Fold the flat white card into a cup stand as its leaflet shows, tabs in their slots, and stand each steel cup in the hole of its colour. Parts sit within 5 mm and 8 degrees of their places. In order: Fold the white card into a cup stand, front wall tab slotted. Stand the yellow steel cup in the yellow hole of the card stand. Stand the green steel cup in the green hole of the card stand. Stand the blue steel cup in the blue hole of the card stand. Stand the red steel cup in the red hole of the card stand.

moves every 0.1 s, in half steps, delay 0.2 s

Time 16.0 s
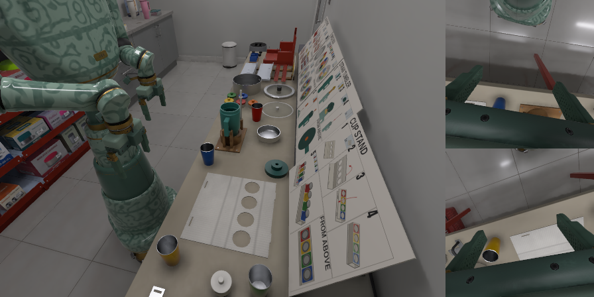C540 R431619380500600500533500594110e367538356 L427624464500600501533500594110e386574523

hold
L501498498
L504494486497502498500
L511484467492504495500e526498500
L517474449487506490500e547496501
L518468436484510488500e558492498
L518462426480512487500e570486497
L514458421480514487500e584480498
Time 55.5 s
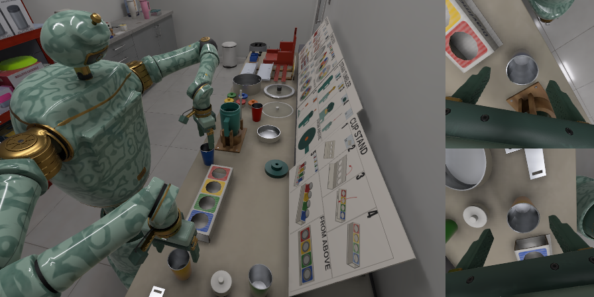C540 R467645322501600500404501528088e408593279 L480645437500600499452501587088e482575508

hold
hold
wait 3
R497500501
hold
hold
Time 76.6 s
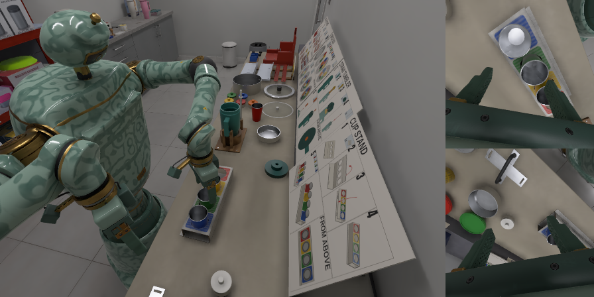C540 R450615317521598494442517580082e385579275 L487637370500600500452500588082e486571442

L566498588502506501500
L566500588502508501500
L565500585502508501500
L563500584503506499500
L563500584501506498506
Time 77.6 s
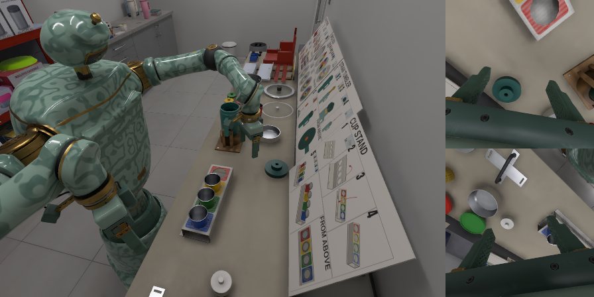C540 R450615317521598494442517580082e385579275 L523637418499600500463500593088e491576482

L540498598500506500500
L528500602500508500500
L520500604501508498500
L513498604501506498500
L510498605502506501500
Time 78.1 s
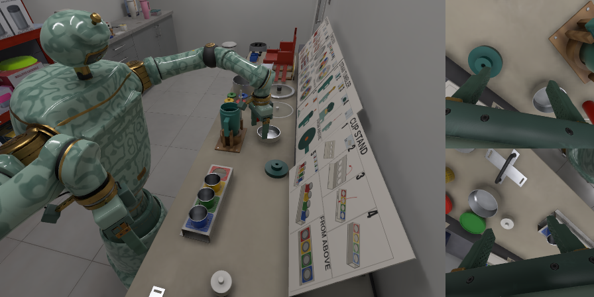C540 R450615317521598494442517580082e385579275 L534637445500600500470500595088e486579500

L509500607502506501500
L509500607500506500500
L510498605500508500500
L510498605502508501500
L510500605502506501500
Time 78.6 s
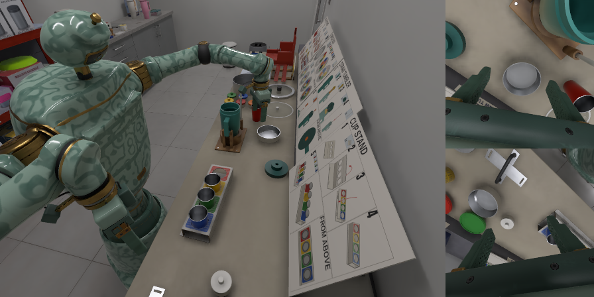C540 R450615317521598494442517580082e385579275 L537637475500600499477501597088e477582517

L510500605500506500500
L511498608501508498500
L509500607501508498500
L510512601500506500500
L510526591502506501500
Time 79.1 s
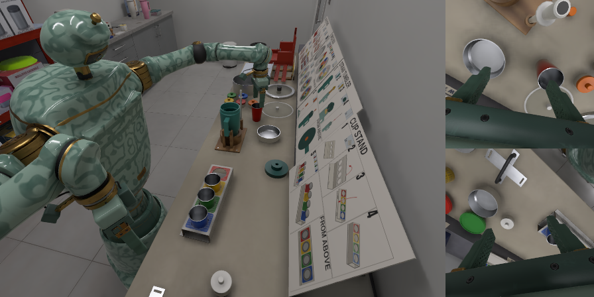C540 R450615317521598494442517580082e385579275 L540637505500600500484500599088e470584525

L506542563503506499500
L503550533501506498500
L502532513
hold
L499500497
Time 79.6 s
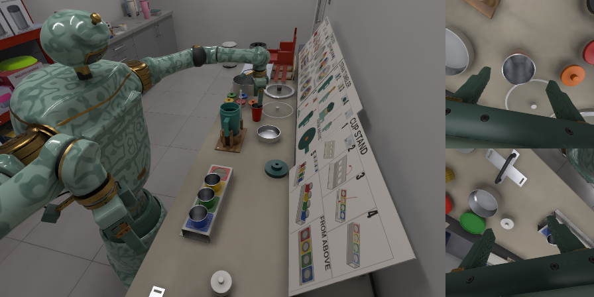C540 R450615317520598494442517580082e385579275 L541647520500600500489500599088e469588526

hold
hold
hold
L498524499
L497550498
L496554495
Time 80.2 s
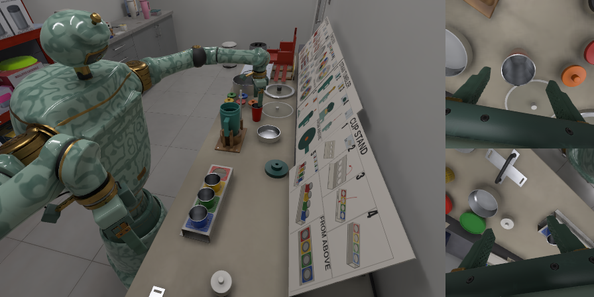C540 R450615317521598494442517580082e385579275 L541647519500600500489500599088e469589526

L498544496500500500460
L497524498500500500460
L498510499500500500460
L500502500500500500460
L500502500500500500490
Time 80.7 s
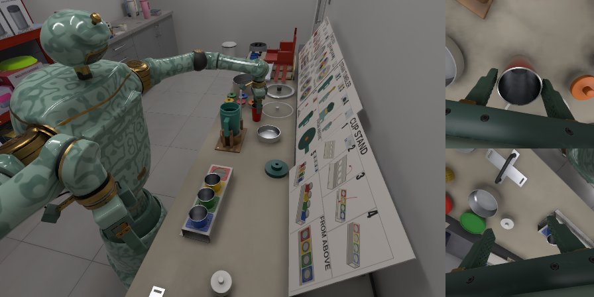C540 R450615317520598494442517580082e385579275 L540658519500600500489500599057e470593525

L499502502500500500490
L499502502500500500490
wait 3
L500474500
L499444497
L498422485
L497416467
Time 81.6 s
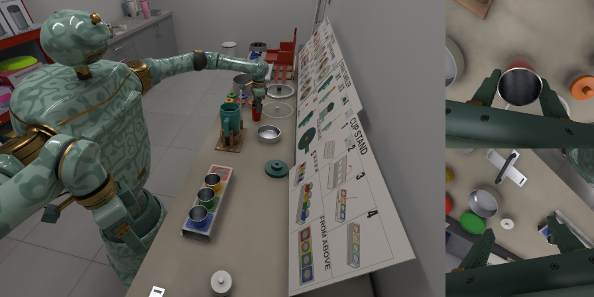C540 R450615317520598494442517580082e385579275 L541655519500600500489500599057e469591526

L498434442500498500500
L497458418500494500500
L496480404500492500500e520482479
L498494400499492502500
L497498399499492502500
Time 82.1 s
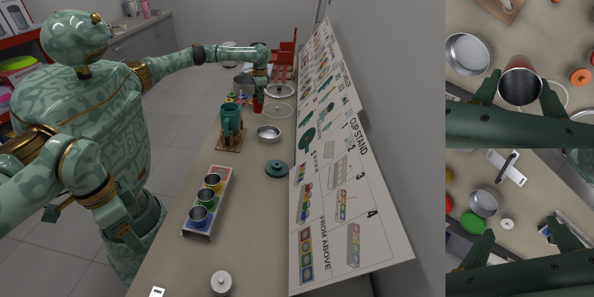C540 R450615317520598494442517580082e385579275 L540638504500600501486499599057e471585524

L496500401500492500500
L496498401498492499500
L496498401498492499500
L494498400498492499500
L488498401500492500500
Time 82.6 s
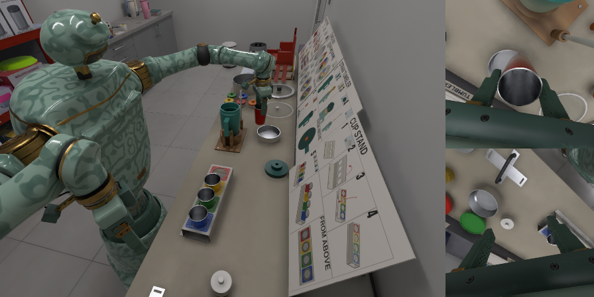C540 R450615317520598494442517579082e385579275 L539638476500600500478500598057e480583513

L475498404500492500500
L463498409498492499500
L448498416498492499500
L437500423499492502500
L431500429499492502500
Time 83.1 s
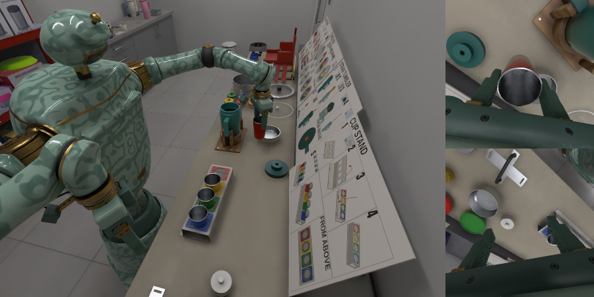C540 R450615317520598494442517580082e385579275 L533638449501600500470500595057e485581503

L427498431499492502500
L426498433500492500500
L426498433500490500500
L426500433499492502500
L427500431499492502500
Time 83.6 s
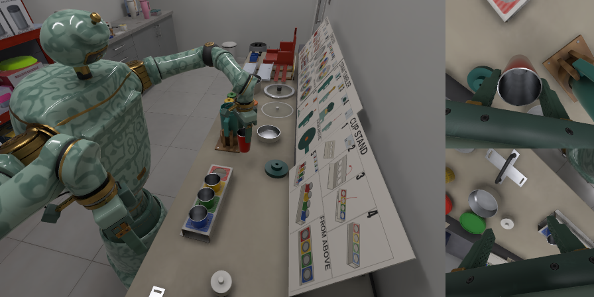C540 R450615317520598494442517580082e385579275 L514638429501600501462500593057e488577495

L429502432500492500500
L435508438500492500500
L449518454497492501500
L467526470497492501500
L484518488
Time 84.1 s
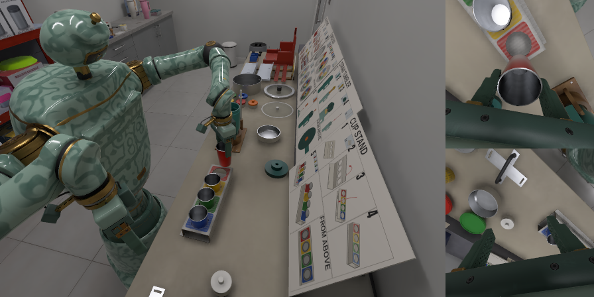C540 R450615317520598494442517580082e385579275 L495640411500600501455499589057e491574481

L495506497
L500500500500500500500
hold
L499502502
L499526502
